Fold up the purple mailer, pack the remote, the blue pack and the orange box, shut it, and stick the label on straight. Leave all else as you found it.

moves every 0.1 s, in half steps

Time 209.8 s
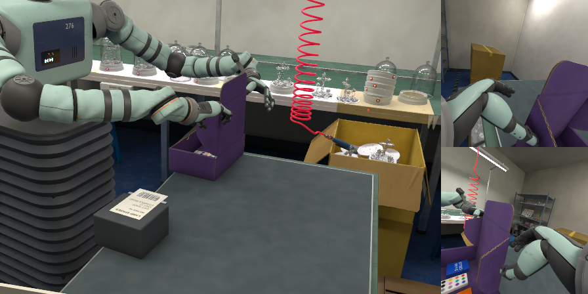C523 R500601529516574566592464518040t513513604i518565605m504565605e404570471 L529604580464550422409500542081t513510603i518412605m503411606e461595663

R496496501
hold
hold
hold
R496498517 L497496492500498500500
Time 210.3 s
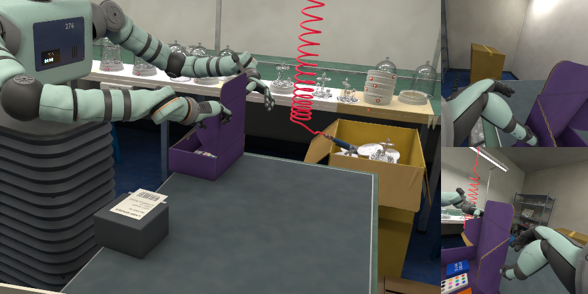C523 R500601529516574566592464518040t513513604i518565605m504565605e404570471 L529604580464550422409500542081t513510603i518412605m503411606e461595663

R496498531 L496496486
R494498529500500498500 L490498489
R491498521499498496500 L485500494
R487502520499496494500e500504502 L481502497498500498500
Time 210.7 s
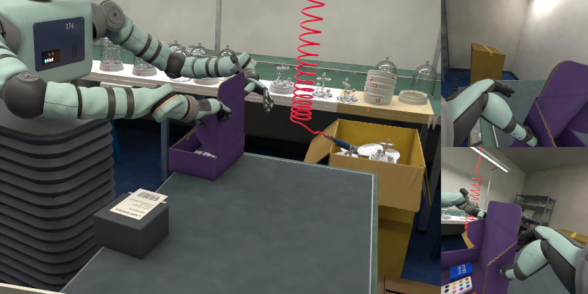C523 R500601535517574566591463518040t513513604i517566605m504565605e405569472 L527604578464550421409500542081t513511603i518412605m503411606e461595663

R483504521497496492500 L478504499
R474510520496494488500 L473510506499500496500
R468516519494490485500i501499500 L469516512499500496500
R466522517494490483500 L469522512497500496500
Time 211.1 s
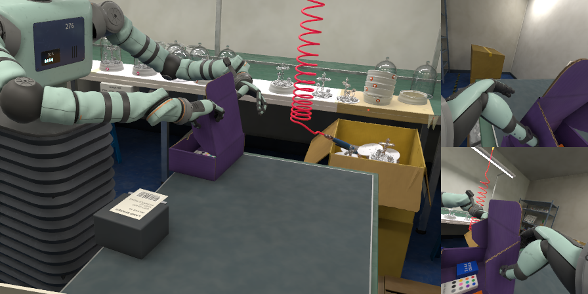C523 R495604539520574564587456524040t513513604i518566605m504565605e403572471 L522607579465550421409503542081t513511603i518412605m503411606e456598666

R468524517496492482500t500501500 L471524512497500494500
R472528514496492484500 L473526510t500499500
R473530512494492487500 L477530507497500496500
R477532511496492486500t500501501i500497500 L481530507497500496500
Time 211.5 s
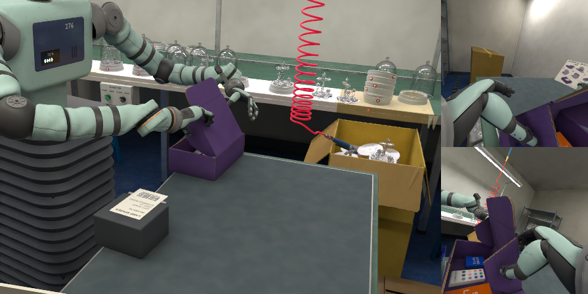C523 R489610542525574563579447531040t513513604i518567605m504565605e397582472 L517613582467550420409507541081t513511603i518412605m503411606e450603668

R481534509496492486500 L485530506497500496500
R483536506496492486500 L486532504499500494500
R487536506498492486500i499496500 L493528505500500498500
R492522503499496490500 L512510511508500511500
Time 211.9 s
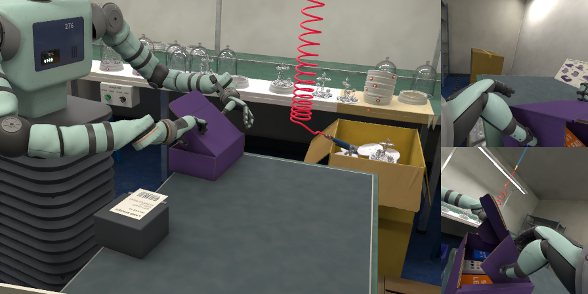C523 R486618544529572563571440537040t512513605i518567605m504565605e392595477 L514621583468549419409509541081t513511603i518412605m503411606e445607667

Rt501500499 L530488514515502522500
L533470502518502526500
Ri499496499 L524462483518500528500
L508472469518500528500
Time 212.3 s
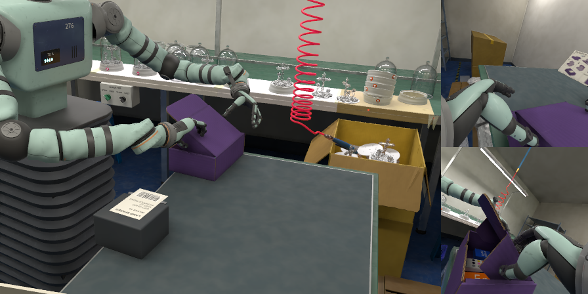C523 R486619544530572563570439537040t513513604i518566605m504565605e391597478 L521616583458551426410487542081t513510603i518412605m503411606e457596667

Rt500501500 L493486461520500528500
L478504455520500528500
L467520454518500528500
Ri500496500 L461528453518502528500
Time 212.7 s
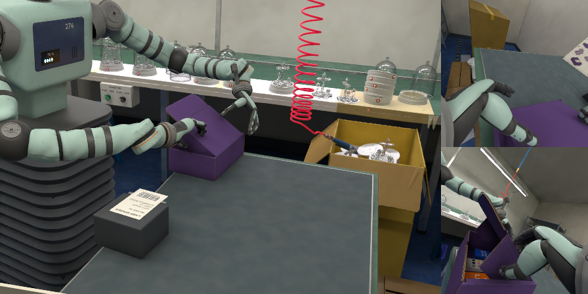C523 R486619544530572563570439537040t513513604i517566605m504565605e391597478 L517618574446551433416462538081t513510603i518412605m503411606e465590662

R496498499t500498500i500499500m500504500 L462528457515502524500
R485488494t500493500i500504500m500507500 L472518476507500505500
R472476488t500493500i500506500 L483510494496500484500t499500500
R466472489t500495500i500506500 L486506504489500477500
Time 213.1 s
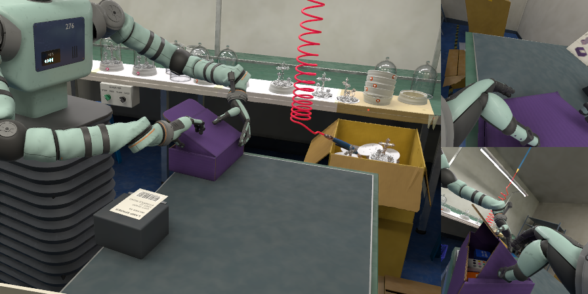C523 R484617543530572562570439537049t513508604i517568605m504571605e389595475 L511623568443551436418455537081t514511603i518412605m503411606e465592660

R465474493498498502500t500498500i500504500 L486506504489500475500e469534510
R467484513488492504500e508452471 L488508504488500473500t497500500e467534509
R468496535478484505500e533432475 L492508503488500471500
R470502545473482506500e544424484 L492510503486500472500
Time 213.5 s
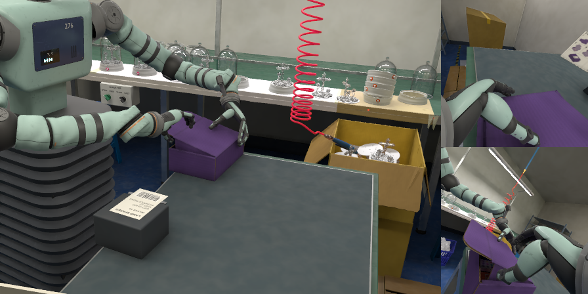C523 R476614545525578558569444546054t513506604i517572605m504572605e390584468 L510625569453556432412475540081t514510603i518412605m503411606e459598663

R470502547473482506500e552420493 L493510505489500475500t496500500
R470500547473482506500e555418502 L495504505494500485500t496500499
R468500547471482506500e552426513 L496500503497500492500
R470500549471482506500e550442523 Lt496500499
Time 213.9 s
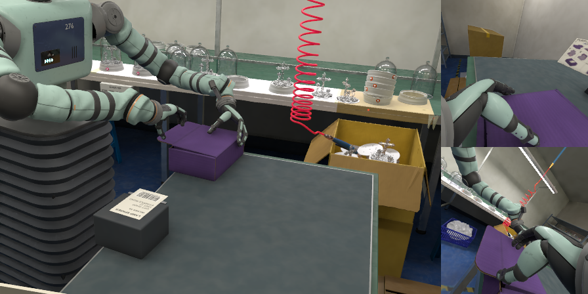C523 R470616555515590542563459566054t513506604i517572605m504572605e402567468 L509626569459557429410487541081t514510603i518412605m503411606e454602664

R473502550473482506500e549458534 Lt494500499
R479506553473482508500e550468541 Lt496499499
R490506556473482506500
R500508557473482506500
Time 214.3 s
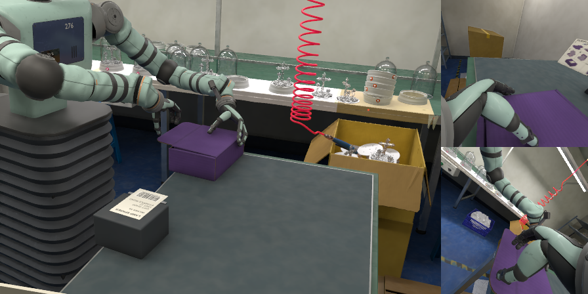C523 R466618566507597523554477581054t513506604i517572605m504572605e413559477 L509626569460557428410488541081t513511602i518412605m503411606e454602664

R510510555473482506500 Lt496498500
R516510554473482506500 L498498500t496497501
R515512550474484504500 Lt496496501
R508520531484490502500 Lt497496500
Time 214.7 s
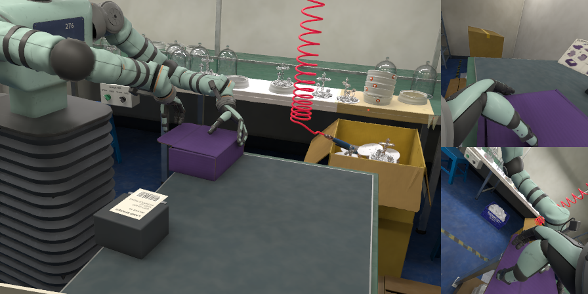C523 R469621577500600503543497590054t513506604i517572605m504572605e424554495 L509626569460557428410488541081t512510602i518412605m503411606e454602664

R503528508 Lt501497500
R499532496 Lt499497500
R499536494 Lt501498500
R503542494 Lt497498500
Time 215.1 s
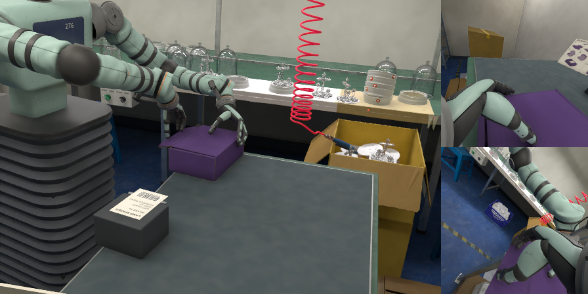C523 R469628578500600501542499591054t513506604i517572605m504573605e425559498 L509626569460557428410488541081t513508602i518412605m503411606e454602664

R505544495m499500501 Lt497497500
R490536501m499500501
R473526508 Lt500499500
R475510510 L498496498501500504500t498498501
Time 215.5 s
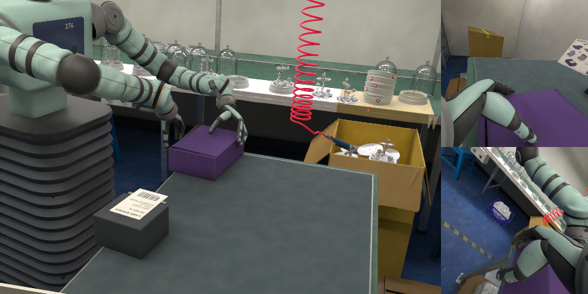C523 R467636579500600501541499591054t513506604i517572605m504573605e424564499 L509626570460557428410488541081t514507602i518412605m503411606e454602664

R486492504t500501500m499500501 L500494498503500508500t496498501
R500488498 L502490498506500513500t501501501
R511490492e503490504 L503486495511500521500t503504501
R519484489 L503486495511500523500t502504500
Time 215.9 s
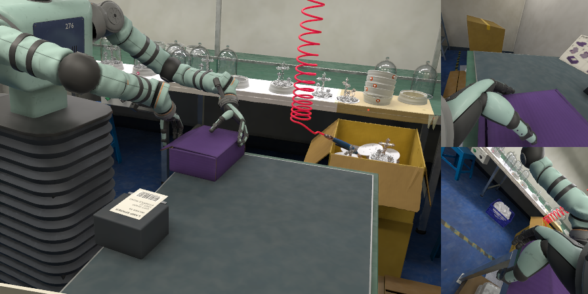C523 R467635579500600501541499591054t513506604i517572605m504573606e424563499 L510625569453555431412476540081t513508604i518412605m503410605e458598663

R519480489 L504486497511500523500t499503500
R513484490 L504488497511500523500t499501500
R507488493m498499499 L503488495511500523500
R513474490 L501488496511500523500m499505501
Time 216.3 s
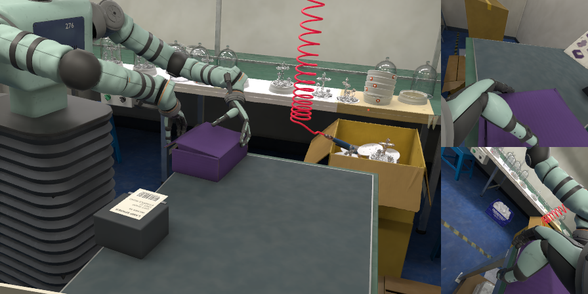C523 R470632578500600501541499591054t513506604i517572605m505573606e425561499 L511623568444552435418458538081t513510603i518411604m504406604e464593660

R522460487 L501490496511500523500m499507501
R517470490 L504490497511500523500m499509501
R509486493m497499500 L504490497511500523500m499510501
R517484490 L501490496511500521500m499510502
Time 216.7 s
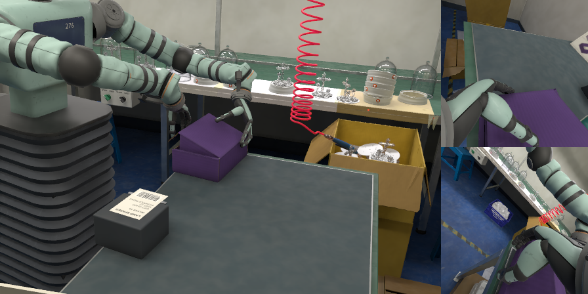C523 R474627576500600501541500591054t513506604i517572605m504573605e425559498 L513621568435546439426441533081t513510603i518412604m504406604e470588655

R526478484500502498500m497499500 L501492496508500517500m498511502
R530482482497502494500 L498494498505500509500m498511502
R528488484494502489500 Lm498511502
R517494490492502485500 L490498501497500492500
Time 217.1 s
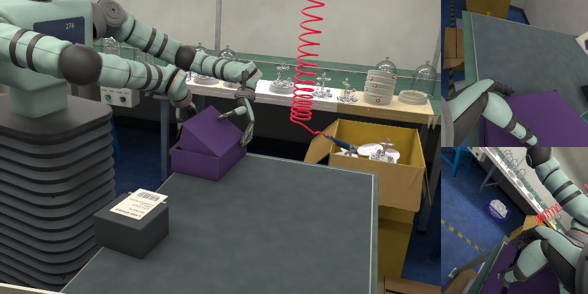C523 R480624573504600499541500591053t513506604i517572605m503572605e425558498 L513620568432543441431434531081t513510603i518412605m503410605e472586652

R503498495491500481500 L488502504491500481500
R498498500491500481500 L486502504489500475500m500508501
R496498501492502483500e505480505 L484504504488500473500t499500500
R494498501494502487500 L484510504486500472500t497500500
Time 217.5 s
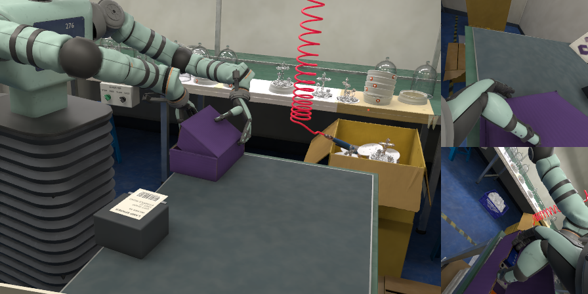C523 R482624572517598492541500591053t513506604i517572605m502571605e426554499 L512621568440549437422449535081t517511603i518412605m503416606e467590658

R490496503497500490500m499501500 L484512502486502472500t495500500m500501500
R483494506499500494500m500501500 L486510502488500473500t494499500
R475492506502502498500 L486508504488500473500t494499500m500499500
R461476495505512507500m500501500 L488510504488500473500t493499500m500498500
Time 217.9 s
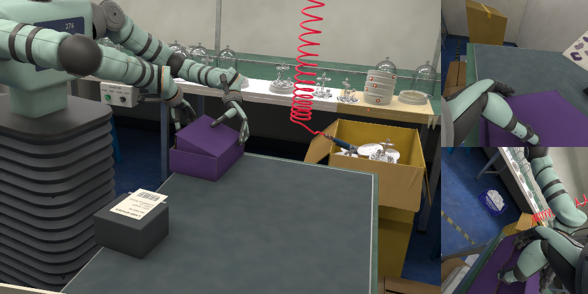C523 R479624573522597491542499591053t513506604i517572605m503572605e425553497 L510624569450554433413469539081t515510603i518412605m503415606e461595662

R449460483508520515500 L488510502488500473500m500498500
R460456459510522517500m501500500 L488510502488500473500m500497500
R474460445512520516500m501500500 L490510503489500475500t496500499m500497499
R487474461508512513500 L494506501492500485500t496501499
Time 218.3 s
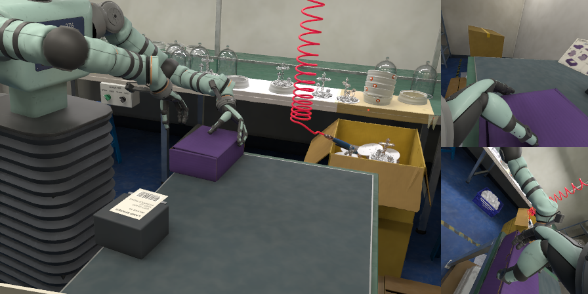C523 R470615566510599496555498583053t513506604i517572605m503572605e420547487 L509627569461557428409489541081t512509604i518412605m503412606e454602664

hold
Lm500499500
L498498502500500498500t498502499
hold
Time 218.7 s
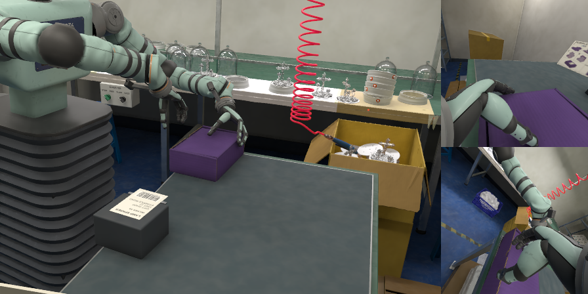C523 R470614564507600496557499582053t513506604i517572605m503572605e420546486 L509627570462557427409491541081t512510603i518412605m503410605e453602664

R496496499
hold
R496496499 Lt497500500
hold
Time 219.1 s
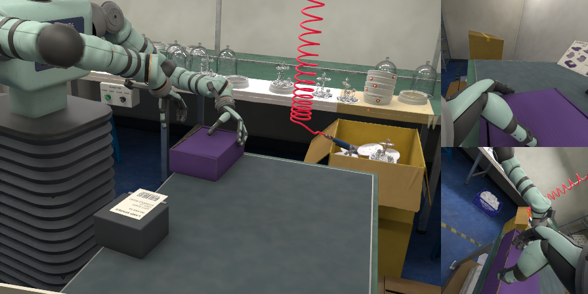C523 R470614564507600496557499582053t513506604i517572605m503572605e420546486 L509627570462557427409492541081t512511603i518412605m503410605e453602665

Lt498500499
hold
Lt498499499
hold
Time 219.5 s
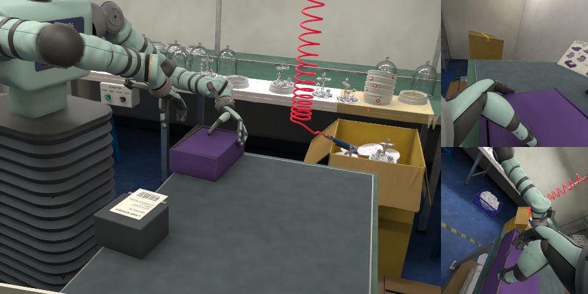C523 R470614564507600496557499582053t513506604i517572605m503572605e420546486 L509627570462557427409492541081t512511602i518412605m503410605e453602664

Lt498498500
Lt501498500
R496488482503506504500 Lt499498500
R492472455508514511500e477472469 Lt498498500
R489470451508516511500e475474467 L503480504
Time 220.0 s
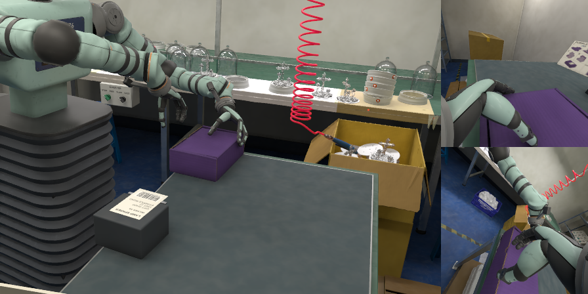C523 R469612560503600499561499579053t513506604i517572605m503572605e417543483 L509627570462557427409492541081t512510602i518412605m503410605e453602665

R492482475505508505500e485488482 L512450516t499498500
Re497500496 L518430528t502501501e517470518
L521428531t501502501
L515444524t502502501
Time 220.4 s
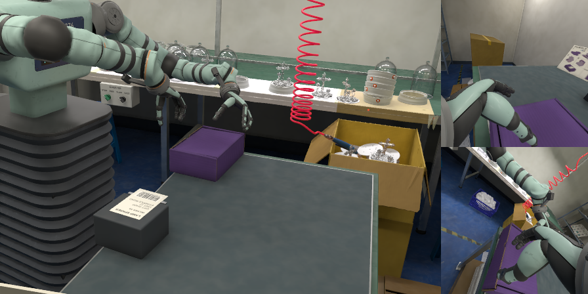C523 R469610556500600501564499577053t513506604i517572605m503572605e416542480 L513615575462557427409492541081t512510603i518412605m503410605e456596669

L508468511t499501500
L500486502t500501500
Lt501500500
Lt501500500
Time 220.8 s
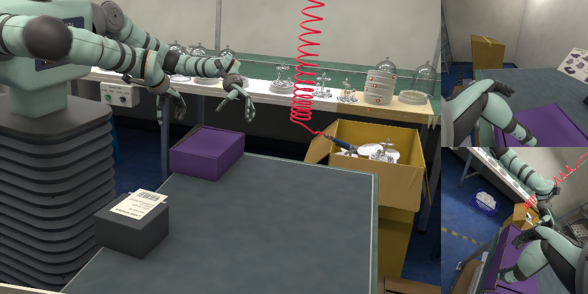C523 R469610556500600501564499577053t513506604i517572605m503572605e416542480 L514611577462557427409492541081t512511603i518412605m503410605e457594670

hold
hold
hold
hold
R498498498
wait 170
R491496477501512490500t500503500i500497500m500498500
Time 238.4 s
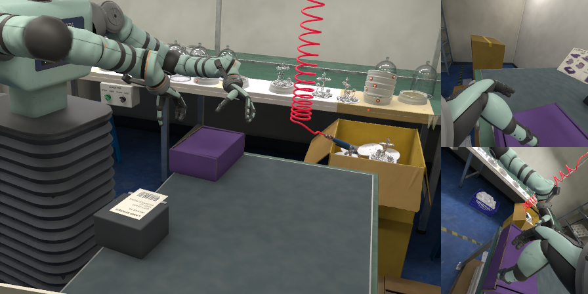C523 R469610556500600501564499577053t513506604i517572605m503572605e416542480 L514611577462557427409492541081t513511603i518412605m503410605e457594670

R484494456501524480500t500508500i500491500m500492500
R481492450503528477500t500502500i500498500m500499500
R481492450503528477500t500507500i500496500m500498500
R483494450501528476500t500503500i500496500m500496500
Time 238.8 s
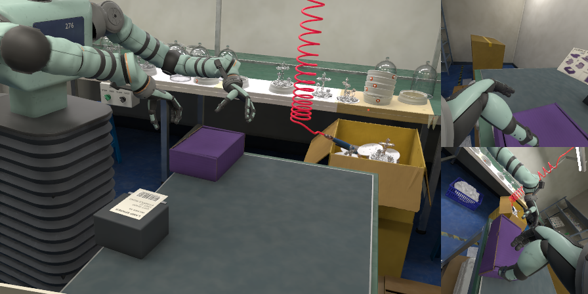C523 R466609546517599501577487563044t513511604i517567605m504569605e406547470 L514611576462557427409492541081t513511603i518412605m503410605e457594670

R485494452501528476500t500504500
R485492452503528475500t500504500i500496500m500495500
R483492452503528475500i500498500m500499500
R483494452501528476500t500508499i500495499m500498499
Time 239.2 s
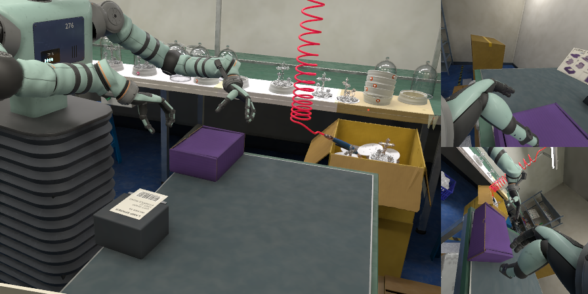C523 R464607535535594497584471545034t513516604i517562605m504563605e395558461 L514611577462557427409492541081t513511603i518412605m503410605e457594670

R483496452501528478500t500501500i500499500m500499500
R485496452501528478500t500505499i500497500m500497500
R485494452501528476500t500497500i500502500m500499500
R485494452501528476500i500501500
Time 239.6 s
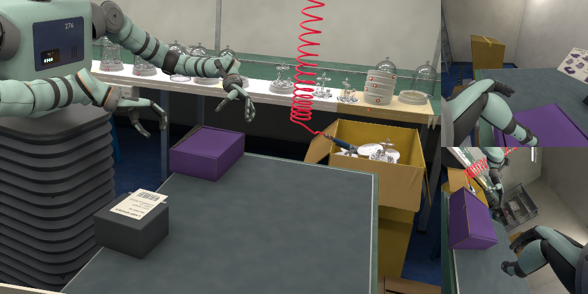C523 R462606524549586489585455526027t513520604i517560605m504561605e384568458 L514611577462557427409492541081t513511603i518412605m503410605e457594670

R485496452501528476500e459538496
R485496452503528475500e461536497
R485496454503528475500e464538501
R485494454501528476500
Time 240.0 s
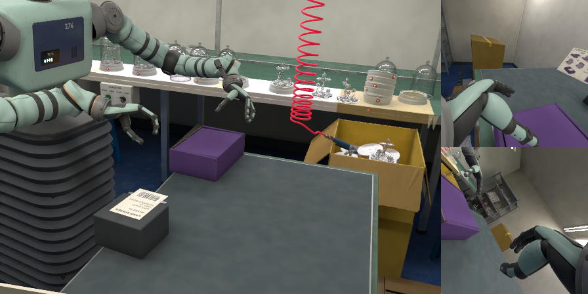C523 R459605513561577479579439507031t513517604i517561605m504561605e375576457 L514611576462557427409492541081t513511603i518412605m503410605e457594670

R485494454501528476500
R485496454501528478500
R487494453501528476500
R487496453501528476500e477534511
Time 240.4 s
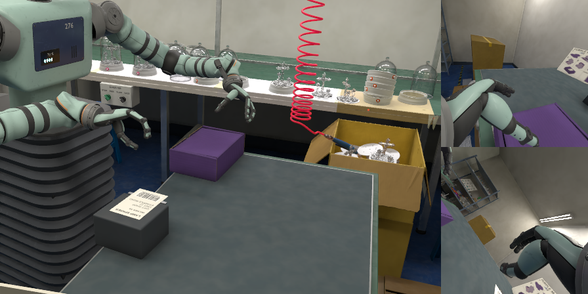C523 R457604502568565466566426490031t513517604i517561605m504561605e367585459 L514611576462557427409492541081t513511603i518412605m503410605e457594670

R485496454501528476500e482530513
R487494453501528476500
R487494453503528477500
R488496457503528477500
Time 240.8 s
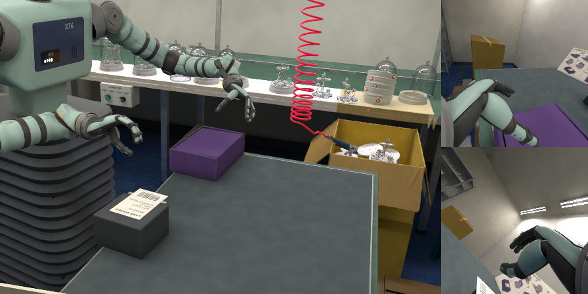C523 R455603491570554452549416476032t513517604i517561605m504561605e362591462 L514611576462557427409492541081t513511603i518412605m503410605e457594670

R489496461501526480500
R492496475500516486500
R496496488499506494500
hold
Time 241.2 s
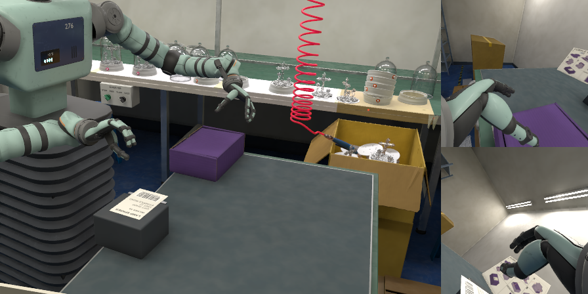C523 R453602484568547444536412470032t513517604i517561605m504561605e360596464 L514611576462557427409492541081t513511603i518412605m503410605e457594670

hold
hold
hold
hold
R498498502
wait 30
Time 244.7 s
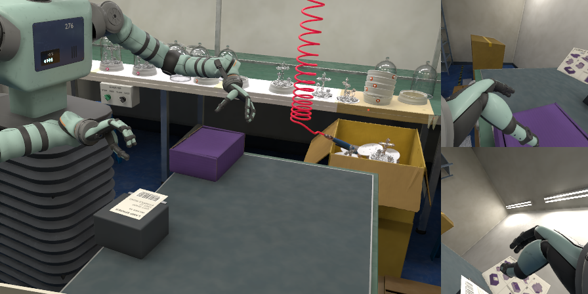C523 R453602485568547444536412470032t513517604i517561605m504561605e361596465 L514611576462557427409492541081t513511603i518412605m503410605e457594670

R498538500e503508508
R500580502e500522518
R500594502e501530524
R500590500e503530524
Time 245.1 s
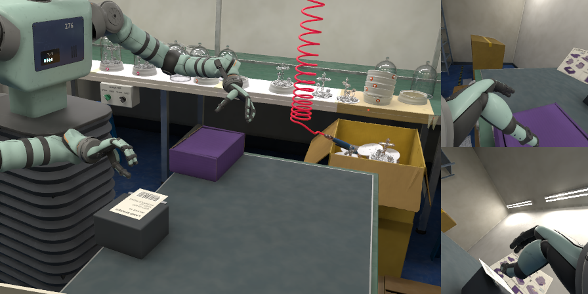C523 R454617485568546444536411471032t513517604i517561605m504561605e361600468 L514611576462557427409492541081t513511603i518412605m503410605e457594670

R511558490e510516515
R523524479e517500504
R529504474e522490497
R529498474
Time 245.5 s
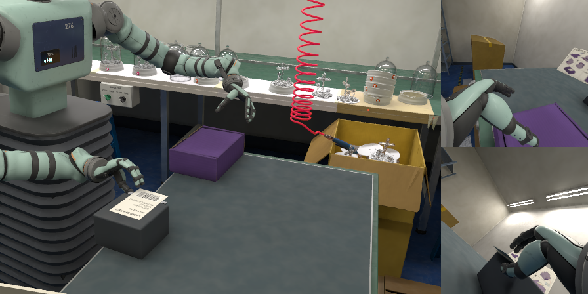C523 R459625481568546444536411471032t513517604i517561605m504561605e364602469 L514611576462557427409492541081t513511603i518412605m503410605e457594670

R516496484
R503496495
hold
R498496500t500502500i500498500m500498500
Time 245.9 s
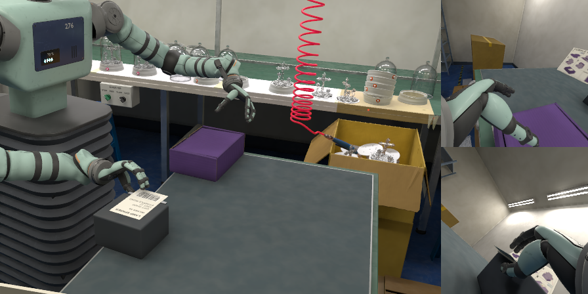C523 R461625479568547444536412470031t513517604i517561605m504561605e365601469 L514611576462557427409492541081t513511603i518412605m503410605e457594670

Rt500504500i500496500m500496500
Rm500496500
Rt500504500i500496500m500496500
Ri500496500m500496500
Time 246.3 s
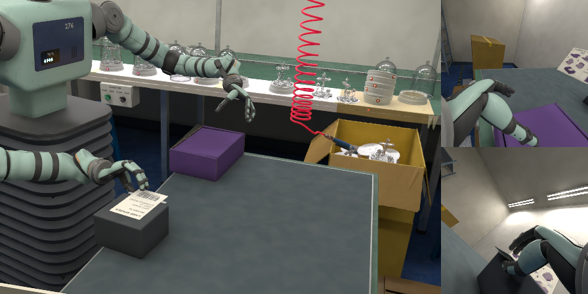C523 R461625479568547444536412470022t513521604i517556605m504557605e365601469 L514611576462557427409492541081t513511603i518412605m503410605e457594670

Rt500503500i500496500m500496500
Rt500503500i500496500m500496500
Rt500503500i500496500m500496500
Rt500503500i500496500m500496500
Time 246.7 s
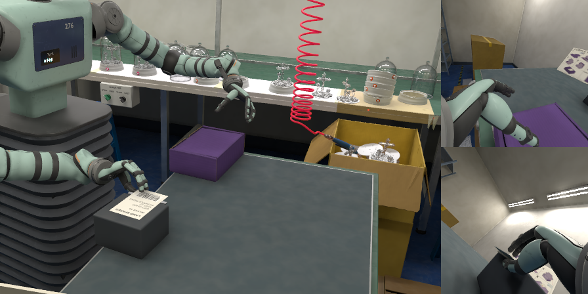C523 R461625479568547444536412470014t513525604i517551605m504552605e365601469 L514611576462557427409492541081t513511603i518412605m503410605e457594670

Rt499503500i500496500m500496500
Rt499503500i500496500m500496500
Rt500504500i500496500m500496500
Rt500504500i500496500m500495500
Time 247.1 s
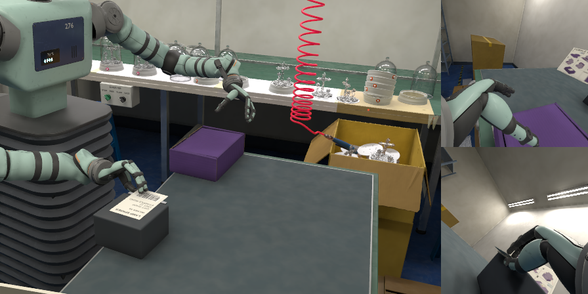C523 R461625479568547444536412470006t513528604i517547605m504547605e365601469 L514611576462557427409492541081t513511603i518412605m503410605e457594670

Rt500504500i500495500m500495500
Rt500504500i500495500m500496500
Rt500504500m499500500
Rt500501500i500498499m500499499
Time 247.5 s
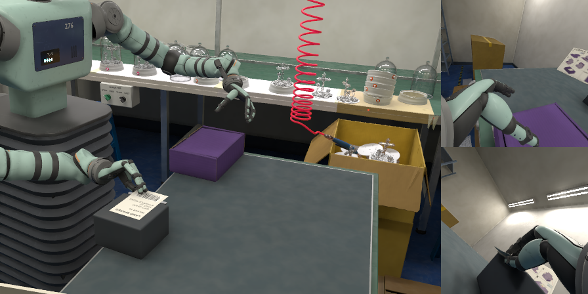C523 R461625479568547444536411471000t513531605i517544606m503545606e365601469 L514611577462557427409492541081t513511603i518412605m503410605e457594670

Rt501505498i500496498m500497498
Rt501505498i500495498m501496498
Ri500497498
Rt501506498
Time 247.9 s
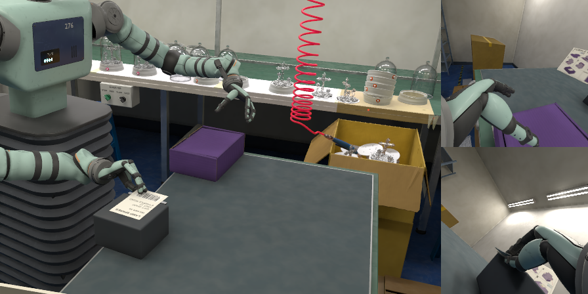C523 R461625479568546444536411471000t513531604i518542605m504544605e365601469 L514611576462557427409492541081t513511603i518412605m503410605e457594670

Rm500498499
hold
hold
hold
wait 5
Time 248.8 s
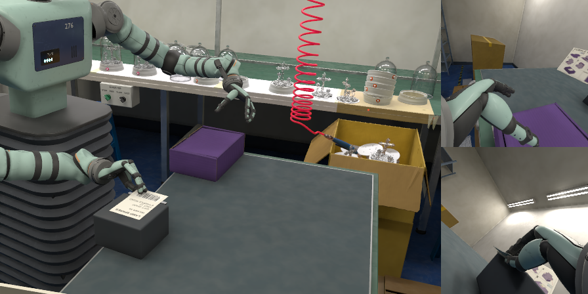C523 R461625479568546444536411471000t513532604i518542605m504544605e365601469 L514611577462557427409492541081t513511603i518412605m503410605e457594670

R498494500
R498464500
R498432500e499476480
R496416503t501507498i500497499m500497499e501470478
